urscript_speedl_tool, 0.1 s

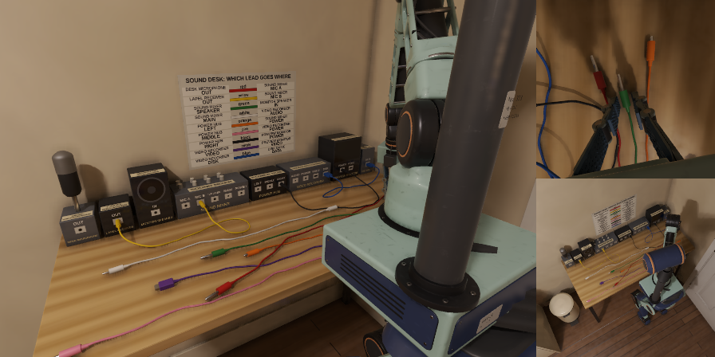R 408 414 887, 12 98 13, 71 0 -70, 25. Base. Camera 437, -1 36 93, 100 2 0

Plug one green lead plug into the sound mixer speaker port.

speedl(in_tool([0.002, 0.000, -0.008, 0.04, -0.07, 0.01]), a=5)
rq_move(228)
set_base([0.000, 0.000, 0.00])
